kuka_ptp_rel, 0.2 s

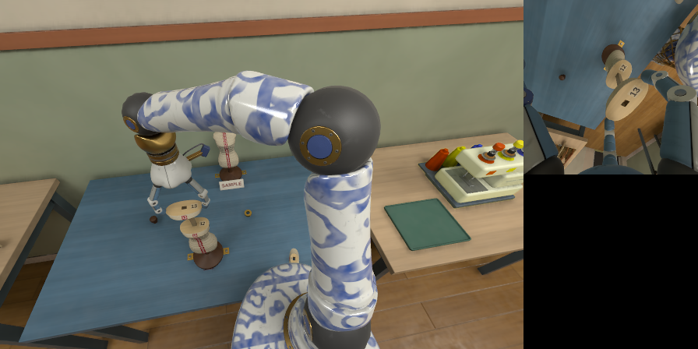R joints -2 20 51 96 -15 72 -126, 375 289 325, -3 -1 -100, -100 -3 3, 135, tips 0 -111 127, 52 26 147, -51 26 148. Torso joints 542. Base. Camera 18 139 803, 65 -10 -76, -15 -99 0

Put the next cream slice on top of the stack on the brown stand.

PTP_REL {A1 0.42, A2 0.75, A3 -0.34, A4 0.60, A5 -0.21, A6 -1.05, A7 -0.49}
GRIP(120.5)
